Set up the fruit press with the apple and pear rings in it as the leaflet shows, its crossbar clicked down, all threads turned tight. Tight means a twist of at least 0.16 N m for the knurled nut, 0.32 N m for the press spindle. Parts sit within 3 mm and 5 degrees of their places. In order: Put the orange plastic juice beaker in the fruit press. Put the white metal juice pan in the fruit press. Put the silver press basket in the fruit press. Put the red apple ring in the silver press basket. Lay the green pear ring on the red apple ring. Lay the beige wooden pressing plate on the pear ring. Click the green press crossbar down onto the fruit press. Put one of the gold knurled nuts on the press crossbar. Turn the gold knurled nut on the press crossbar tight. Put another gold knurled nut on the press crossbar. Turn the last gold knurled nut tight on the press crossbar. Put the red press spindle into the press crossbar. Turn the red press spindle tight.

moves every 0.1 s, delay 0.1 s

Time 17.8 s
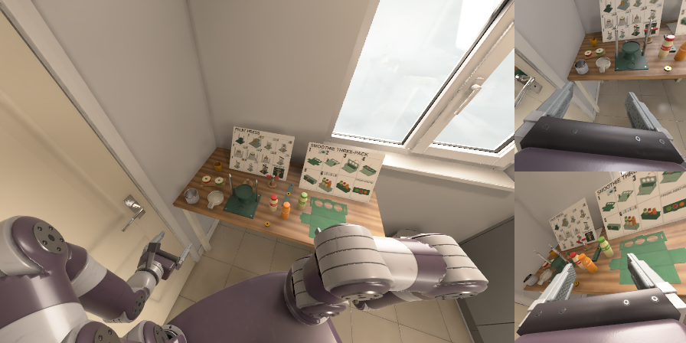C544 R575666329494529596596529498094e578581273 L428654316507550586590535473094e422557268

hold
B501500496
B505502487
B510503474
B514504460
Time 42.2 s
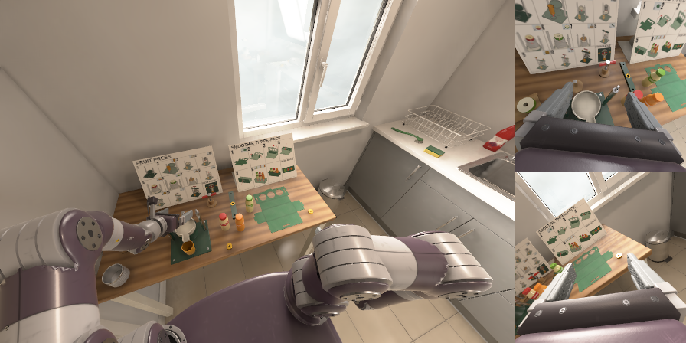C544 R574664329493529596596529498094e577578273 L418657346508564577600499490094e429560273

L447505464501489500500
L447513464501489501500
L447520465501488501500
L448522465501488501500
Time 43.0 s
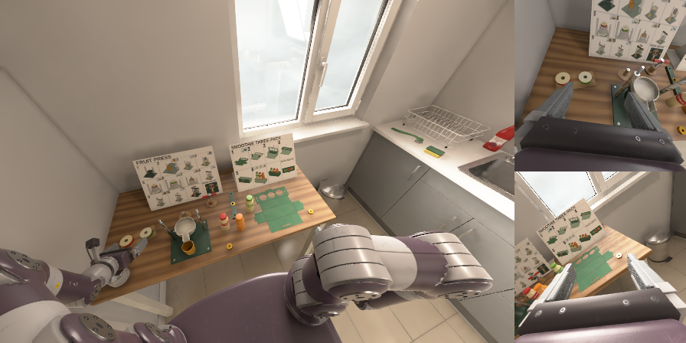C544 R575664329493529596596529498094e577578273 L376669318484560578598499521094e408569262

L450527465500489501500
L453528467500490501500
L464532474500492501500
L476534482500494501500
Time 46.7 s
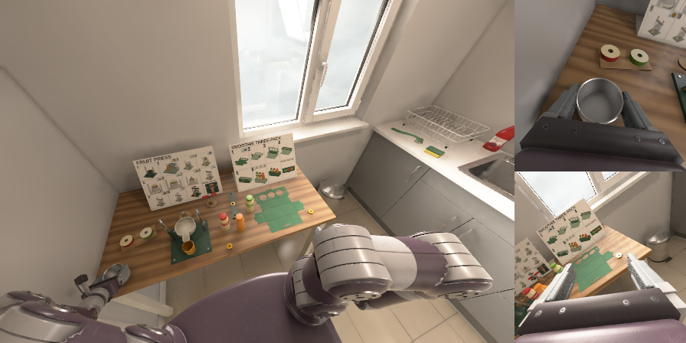C544 R575664329494529596596529498094e578578273 L350705305469559575592500538074e386605257

L501450502
L506445505
L516446513500502500500
L527452522501504500500
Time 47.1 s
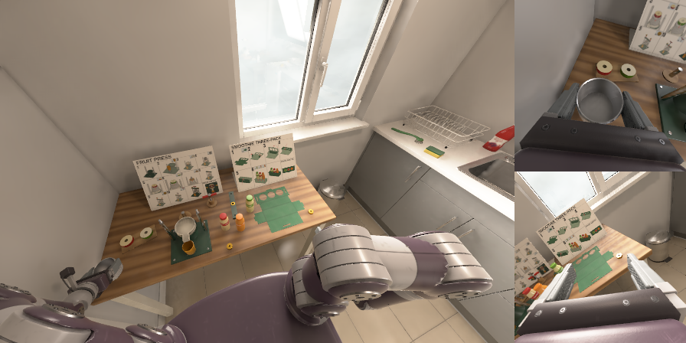C544 R575664329494529596596529498094e578578273 L351685306469559574592500539074e391589256

L534456528501505500500
L537458530501505500500
L539458530501506500500
L540459530501506500500
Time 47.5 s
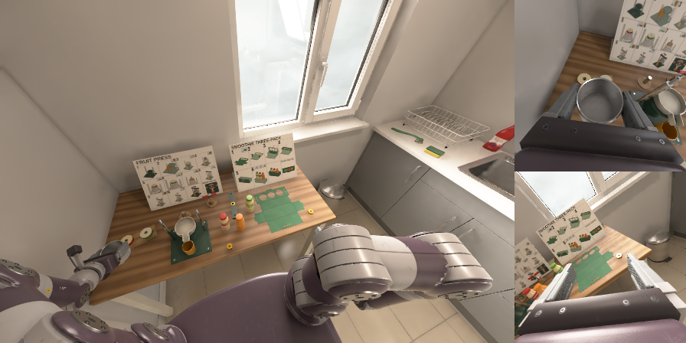C544 R575664329494529596596529497094e578578273 L365668317473559576594501533074e404572260

L539459530501506500500
L539460531501506500500
L541465531501507499500
L543471533501507499500e526481504
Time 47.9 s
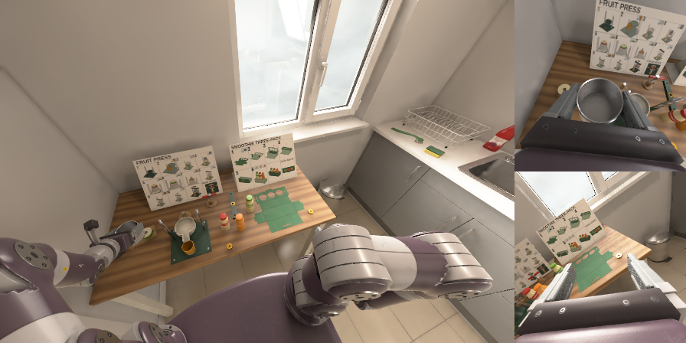C544 R575664329494529596596529497094e577578273 L382652329478559578597501526074e419560262

L546483535501507500500
L549495537500507500500
L549504536500507500500
L545509533501506499500
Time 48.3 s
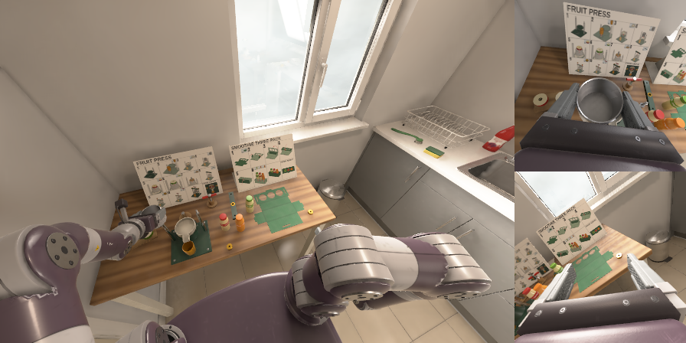C544 R574665329494529596596529498094e578580273 L401648343486559579599501517074e429556264

L534522525501505499500
L522536516
L511549508500502500500
L504554502
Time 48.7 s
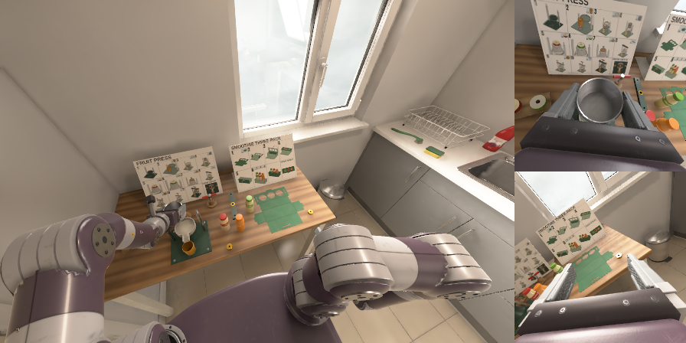C544 R574665328494529595596529498094e578579273 L413660353490559580599500512074e432564273

L500546499
L499533498
L499517498
hold
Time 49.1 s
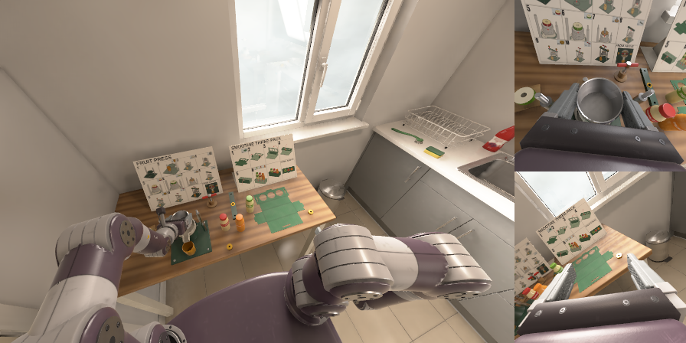C545 R575665328494529595596529498094e578579272 L414677353491559580599500511074e429578282

hold
hold
hold
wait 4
L499504500
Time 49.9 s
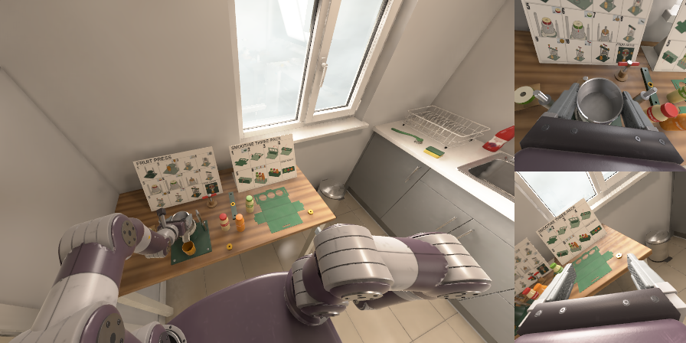C544 R575665328494529595596529498094e578579272 L414677353491559580599500511074e429579283

L498508499
L498511499
L499511499
L500510500
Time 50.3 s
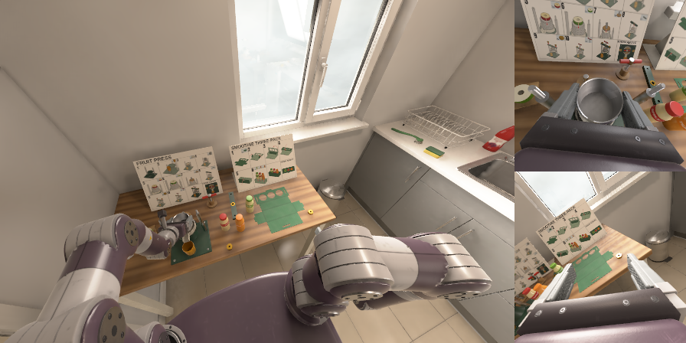C544 R575665328494529595596529498094e578579272 L413681353491559580599500511074e428582284

L500509499
L500506499
L500504499
L500502499
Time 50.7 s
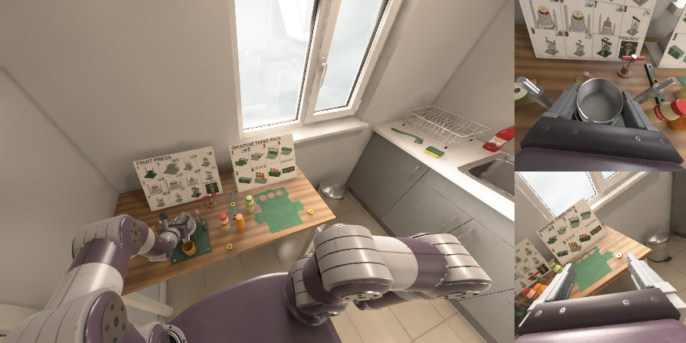C544 R575665328494529595596529498094e578579272 L414685353491559580599500511074e427585286

hold
L500500499500500500500
hold
L500500499500500500512
hold
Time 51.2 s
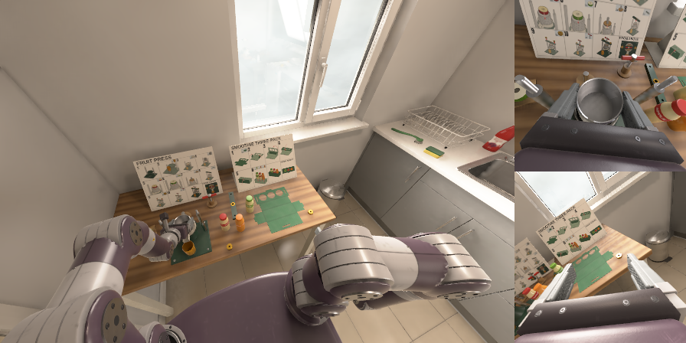C544 R575665328494529596596529498094e578579273 L414685353491559580599500511080e427586286

L499497500
L499483500
L499466499
L500449500
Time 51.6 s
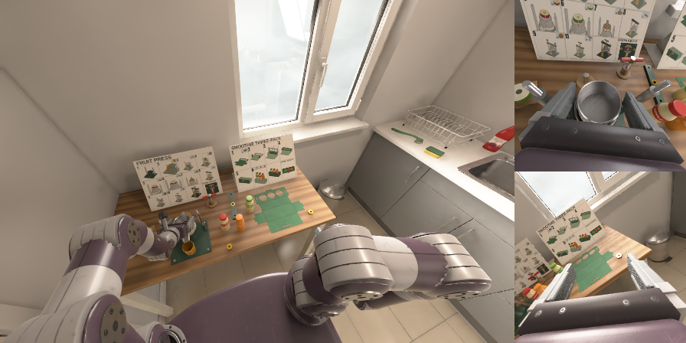C545 R575665328494529595596529498094e578579272 L414681353491559580599501511086e428584285

L499441500
L495448499
L487461498
L471476497500499500500
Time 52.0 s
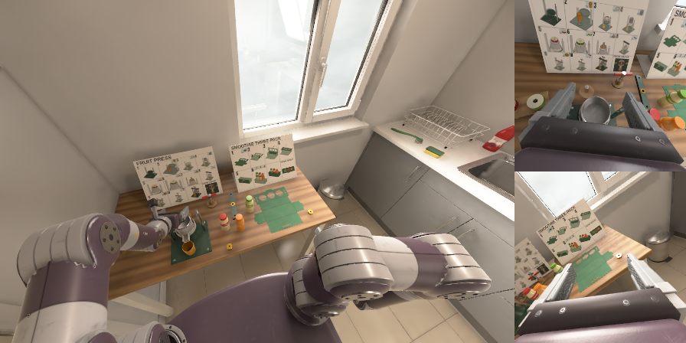C544 R574665329493529596596529498094e577579273 L412660353491559581599501511086e431567276

L454487494500498500500
L442496491500498500500
L438500490500498500500
L439504490500498500500
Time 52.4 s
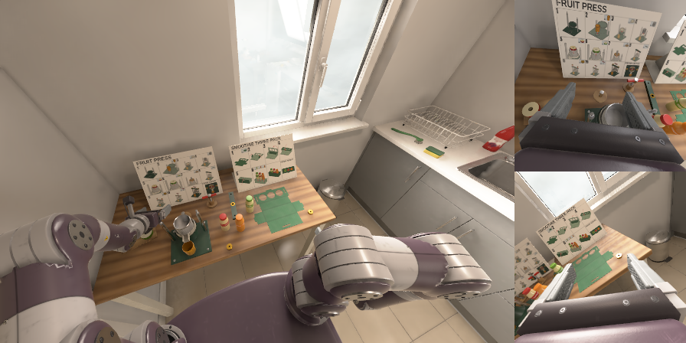C544 R575665328493529596596529498094e578579273 L393655350489559580599501513086e424563273

L442510490
L449524491
L455538492
L458546493
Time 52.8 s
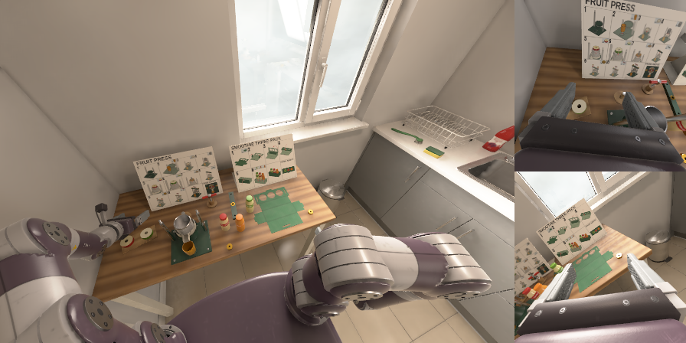C544 R575665329493529596596529498094e578579273 L371663346489559580599500513086e408569274

L459548493
L460549492501500501500
L461549492501501501500
L462549493
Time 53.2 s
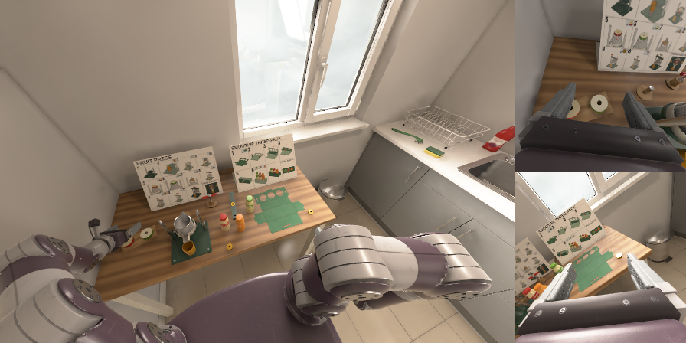C544 R575665328493529595596529498094e578579272 L354683343490559580599500512086e393589276

L464548493500501500500
L472539494
L481528496500500501500
L490513498
